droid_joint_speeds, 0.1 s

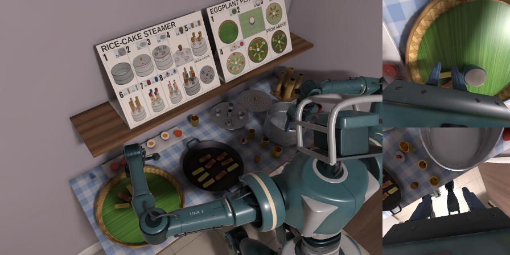R joints 117 47 -96 125 114 -92 -100, 335 -154 187, 0 0 -100, -4 -100 0, 76. L joints 79 86 -81 91 -91 87 -93, 391 536 53, 0 1 -100, -99 12 0, 26. Torso joints 264. Base. Camera -276 567 1090, 63 -24 -74, -36 -93 0

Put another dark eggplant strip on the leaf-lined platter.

[0.00, 0.00, 0.00, 0.00, 0.00, 0.00, 0.00, 0.31, -0.05, -0.25, 0.07, 0.46, -0.01, 0.06, 1.01, 0.76, 0.000, 0.000, 0.000, 0.00]
